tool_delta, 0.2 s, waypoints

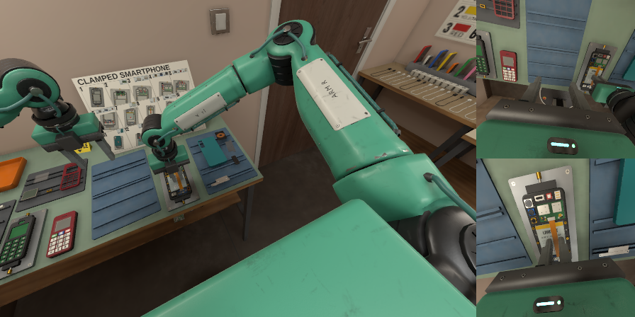R -212 511 364, 0 100 0, 90 0 43, 13. L -379 359 313, 0 100 0, 90 0 43, 58. Base. Camera 552, 0 75 66, 100 0 0

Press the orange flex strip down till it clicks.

R501500499500500500500 L500500500 B500500500
